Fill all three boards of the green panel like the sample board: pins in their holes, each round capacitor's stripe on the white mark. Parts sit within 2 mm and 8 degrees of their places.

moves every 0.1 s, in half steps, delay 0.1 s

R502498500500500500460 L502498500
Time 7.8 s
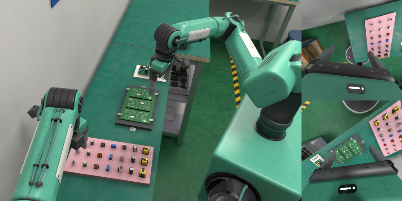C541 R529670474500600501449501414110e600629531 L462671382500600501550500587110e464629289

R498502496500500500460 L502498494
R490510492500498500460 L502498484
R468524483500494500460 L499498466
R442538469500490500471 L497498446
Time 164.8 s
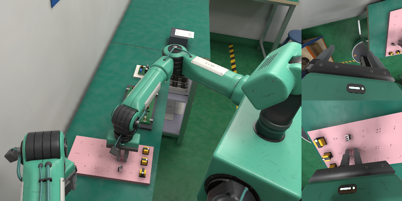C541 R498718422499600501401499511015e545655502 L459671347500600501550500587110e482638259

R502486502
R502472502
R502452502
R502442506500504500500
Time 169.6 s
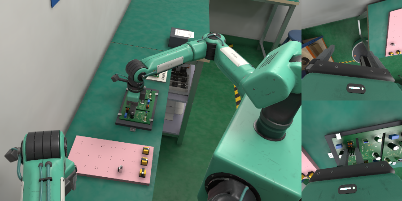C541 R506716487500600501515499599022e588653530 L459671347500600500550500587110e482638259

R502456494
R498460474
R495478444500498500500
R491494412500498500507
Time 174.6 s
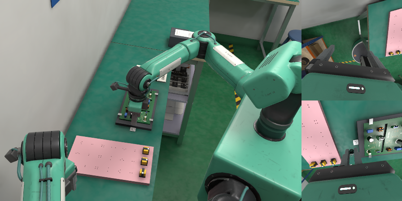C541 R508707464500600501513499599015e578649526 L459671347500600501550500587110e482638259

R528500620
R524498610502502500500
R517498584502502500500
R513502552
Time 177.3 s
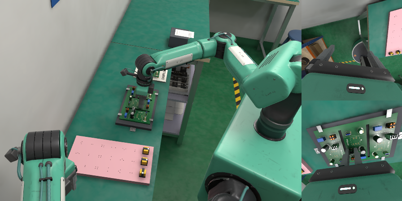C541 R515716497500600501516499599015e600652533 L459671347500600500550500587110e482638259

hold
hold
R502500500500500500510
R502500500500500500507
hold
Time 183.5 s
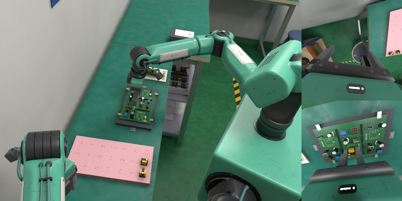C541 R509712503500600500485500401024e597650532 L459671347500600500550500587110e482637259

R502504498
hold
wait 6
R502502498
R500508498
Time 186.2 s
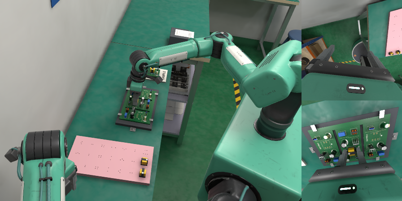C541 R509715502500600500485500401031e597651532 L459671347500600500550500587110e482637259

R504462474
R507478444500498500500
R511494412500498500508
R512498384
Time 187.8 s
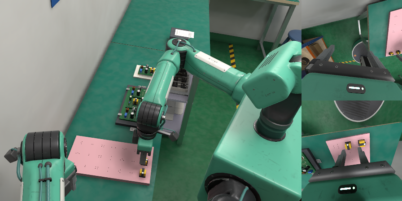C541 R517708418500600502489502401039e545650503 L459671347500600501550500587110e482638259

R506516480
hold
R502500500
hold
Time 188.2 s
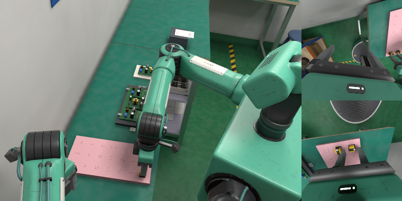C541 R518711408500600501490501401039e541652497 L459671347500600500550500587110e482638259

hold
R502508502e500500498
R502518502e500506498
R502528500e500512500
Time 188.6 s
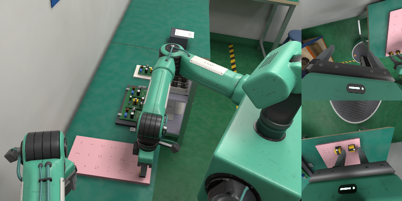C541 R518712408500600501490501401039e541652497 L459671347500600501550500587110e482637259

R504530500e500518498
R504522500
R502514500
hold
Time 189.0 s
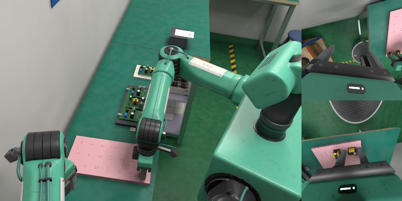C541 R518718408500600501490501401039e541655497 L459671347500600501550500587110e482638259

hold
R502498500500500500461
hold
hold
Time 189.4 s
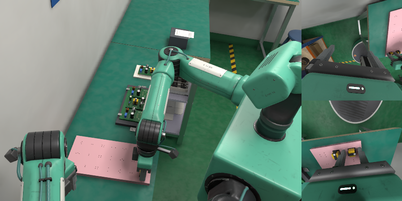C541 R518719408500600501490501401039e541655497 L459671347500600501550500587110e482638259

hold
hold
hold
R502486502
R502472502
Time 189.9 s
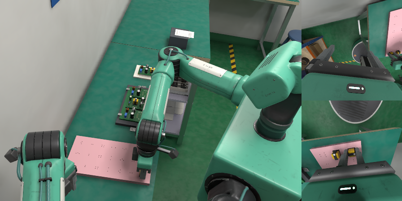C541 R518719408500600501490501401024e540655497 L459671347500600501550500587110e482638259

R502450502
R504438504
R502452520
R501476542
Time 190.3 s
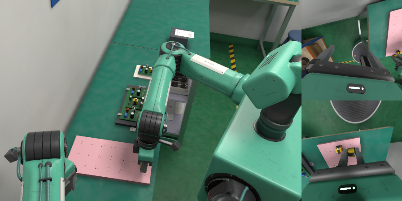C541 R518708409500600501490501401024e541650498 L459671347500600501550500587110e482638259

R497492574500502500500
R496498602
R496500620500502500500
R498500626
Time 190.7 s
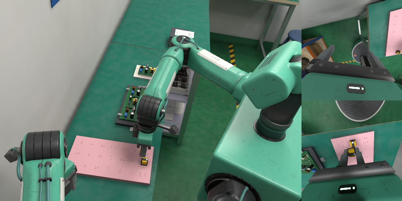C541 R517706426500600501489501401024e551648509 L459671347500600501550500587110e482638259

R496498626502502500500
R494498626502502500500
R494498624
R496500626500502500500e587494541
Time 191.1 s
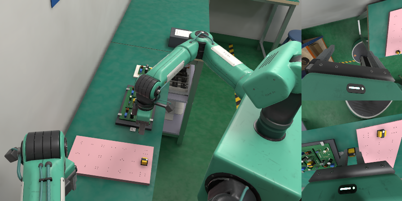C541 R515706453501600501488501401024e572648523 L459671347500600501550500587110e482638259

R496500618
R496498608502502500500
R497500578
R499502548
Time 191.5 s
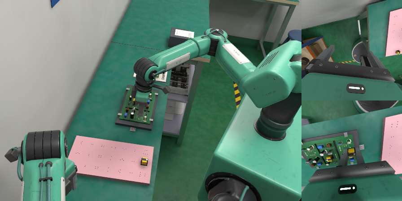C541 R514706477501600500486501401024e589648530 L460671347500600501550500587110e482638259

R500516522
R502530506
R502532500
R502522498
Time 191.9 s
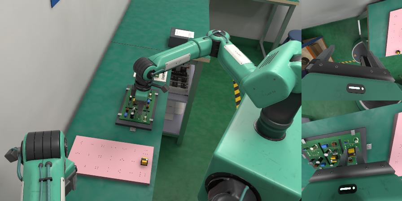C541 R514711482501600501486501401024e592649531 L459671347500600501550500587110e482638259

R502512498
hold
hold
hold
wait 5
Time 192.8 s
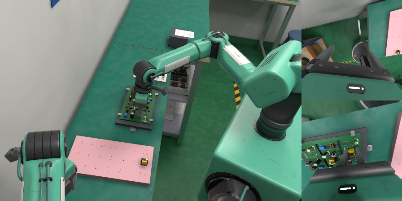C541 R514713482501600501486501401024e592651531 L459671347500600501550500587110e482638259

R502504500
R502508502
R502508502
R502506500
R502504500
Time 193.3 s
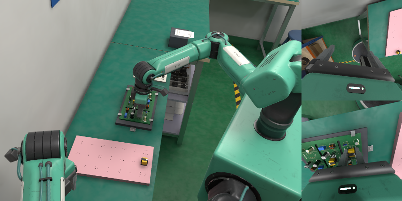C541 R514715482501600501486501401024e592652531 L459671347500600500550500587110e482638259

R502504500
R502506500
R502508500
hold
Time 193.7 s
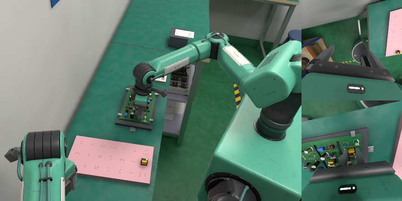C541 R514716482501600501486501401024e592652531 L459671347500600501550500587110e482638259

hold
R502500500500502500510
R502500500500502500507
hold
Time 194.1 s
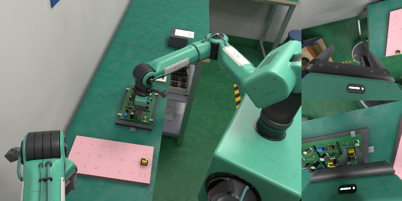C541 R514717482501600501486501401030e592653531 L459671347500600501550500587110e482638259

hold
R502496500
R502484500
R502472500
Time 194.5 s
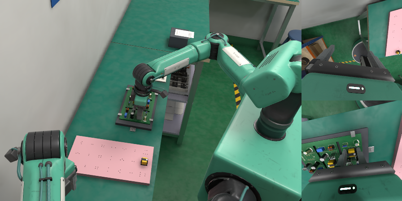C541 R514717482501600501485501401031e592653531 L459671347500600500550500587110e482638259

R502458496500502502500
R504454488500506500500e496476500 Le498500502
R505466466500524500500e480480494
R507486438498546500508
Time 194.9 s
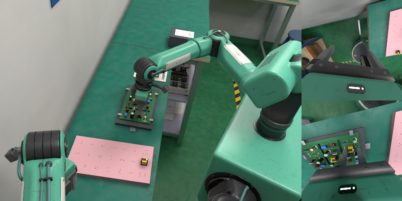C541 R514708480501600501481501402031e592649531 L460671347500600501550500587110e482638259

R509496406498566500500
R512500384500582500500
R512498374500590500500
R514498374500592500500e413500461
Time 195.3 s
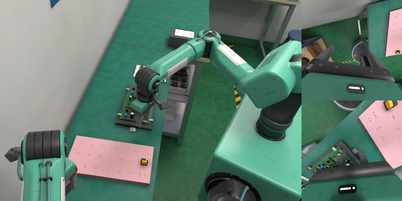C541 R516708459500600501435501424039e581649527 L459671347500600500550500587110e482638259

R514498374500592500500e407502449 Le496504504
R514498378500590500500e405510439
R512502388500584502500e413508439
R511508406500570502500e429512443 Le500496502
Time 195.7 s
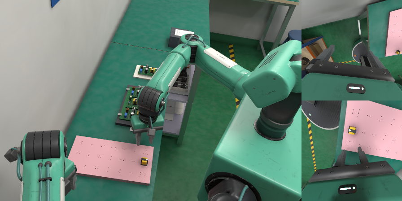C541 R518708432500600501402500480039e561650517 L459671347500600501550500587110e482638259

R507512438498546500500e453516459
R505514468498526500500
R506512490
hold
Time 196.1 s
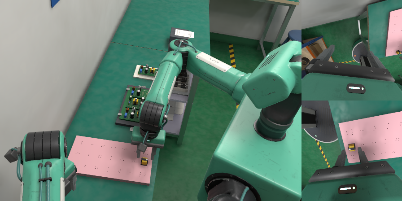C541 R519711421500600501401500510039e550652508 L459671347500600500550500587110e482637259

hold
hold
R502510502
R500520502
R502528500500502500500
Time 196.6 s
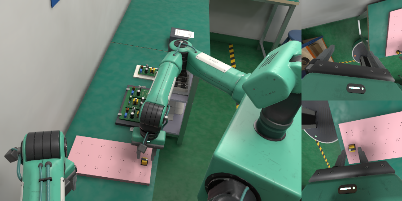C541 R519712421499600501400499510039e550653507 L459671347500600501550500587110e482637259

R502530500
R502524500
R502514500
hold
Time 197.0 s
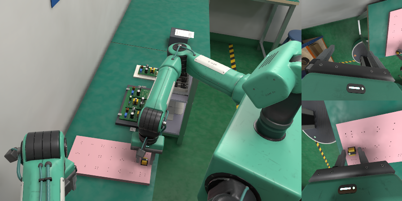C541 R519718421500600501401499511039e550657507 L459671347500600501550500587110e482637259

hold
R502498502500500500461
hold
hold
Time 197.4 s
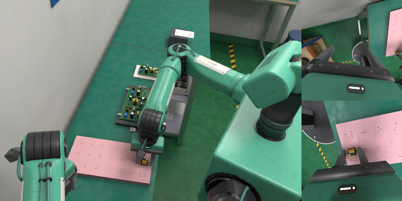C541 R519719421500600501401499511038e550657507 L459671347500600501550500587110e482637259

hold
hold
hold
R504484500
R504468500
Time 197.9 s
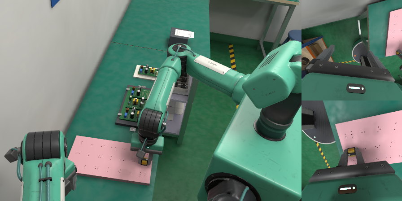C541 R519718421500600501401500511024e550657507 L459671347500600501550500587110e482637259

R502448502
R502438506500502500500
R502454526500512500500
R501480552500524500500
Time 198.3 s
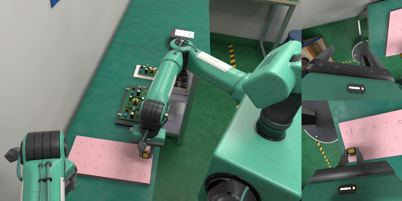C541 R519708422499600501401499512024e550652508 L459671347500600501550500587110e482637259

R501494588500540500500
R502498618500552500500
R504500632500560500500
R502500636500564500500e611496560
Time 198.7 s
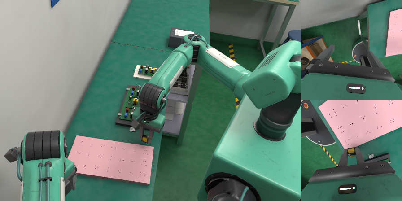C541 R519706442500600501410500543024e564650519 L459671347500600501550500587110e482637259

R502498636502564500500e605490548
R502498636502562500500
R502500636502562500500
R502500638502564502500
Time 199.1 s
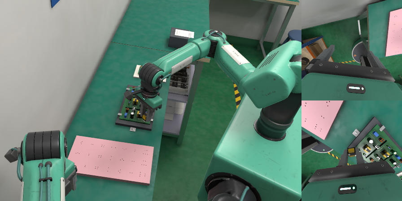C541 R519706471500600501439500580024e588649530 L459671347500600501550500587110e482637259

R502500638502564502500
R502498636500562500500
R500498634500562500500e550496507
R500498628502560500500e538492505
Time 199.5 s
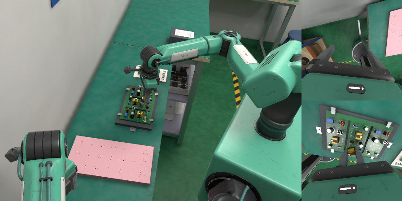C541 R519707501500600500483500598024e605650534 L460671347500600501550500587110e482637259

R502498598502546500500
R501502566502530500500
R501512534502516502500
R500526510
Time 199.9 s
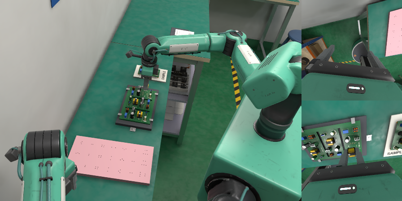C541 R519707520500600501513499599024e611649534 L459671348500600501550500587110e482638259

R502530500
R502526498
R502514498
hold
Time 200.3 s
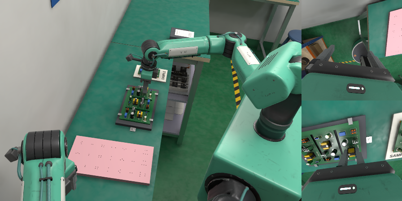C541 R519713521500600501514499599024e612651534 L459671348500600500550500587110e482638259

hold
hold
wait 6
R502504500
R502508498
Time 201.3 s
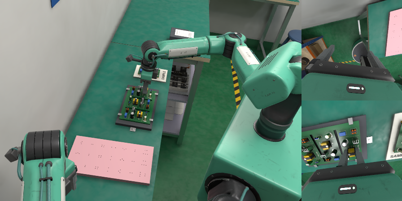C541 R519713520500600501514499599024e611652534 L459671347500600500550500587110e482638259

R502508498
R502506500
R502504500
R502504500
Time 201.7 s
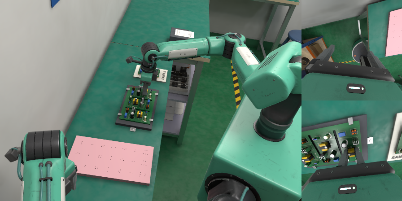C541 R519715520500600501514499599024e611652534 L459671347500600500550500587110e482638259

R502506498
R502506500
R502504500
hold
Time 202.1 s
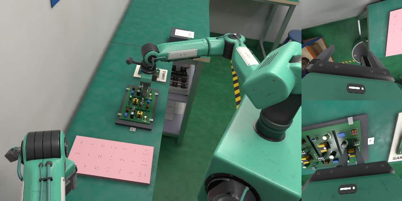C541 R519717520500600501514499599024e611653534 L459671347500600500550500587110e482638259

hold
R502500500500500500510
R502500500500500500507
hold
hold
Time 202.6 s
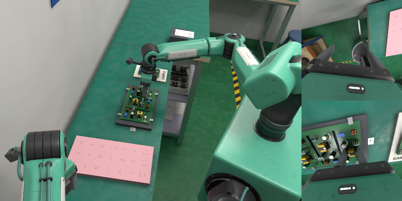C541 R519717520500600501514499599031e611653534 L459671348500600500550500587110e482638259

R500492498
R500484496
R500466488
R498442480
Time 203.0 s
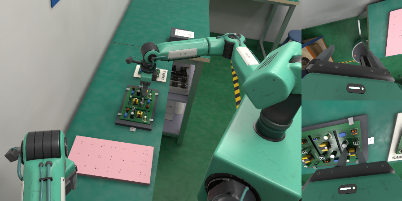C541 R519715520500600501514499599031e611653534 L459671348500600500550500587110e482638259

R494424470
R491420464e478470498
R491420462498500498539e476466498 Le498492504
R493420468
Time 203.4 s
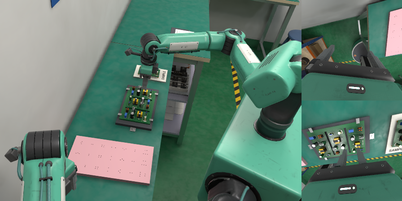C541 R518699513500600501514499599035e609648534 L459671347500600500550500587110e482637259

R496404476
R498372486
R500386494
R502442498
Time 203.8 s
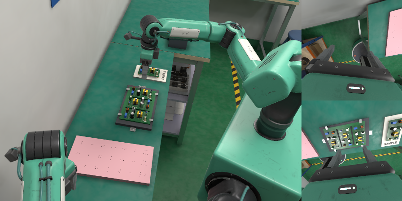C541 R516676509500600500514500599070e605640534 L459671347500600500550500587110e482637259

hold
R502500500
R502500500
hold
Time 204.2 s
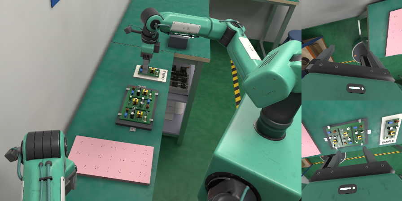C541 R517673509501600500514500599070e604637533 L459671348500600500550500587110e482637259

hold
hold
hold
hold
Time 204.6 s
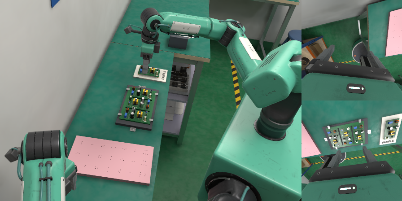C541 R517673509500600500514500599070e604637533 L459671347500600500550500587110e482637259

hold
hold
hold
hold
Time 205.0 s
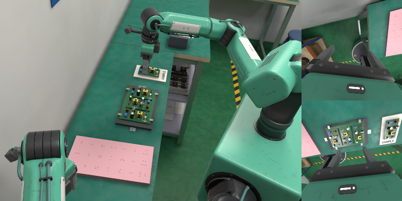C541 R517673509500600500514500599070e604637533 L459671347500600500550500587110e482637259

done
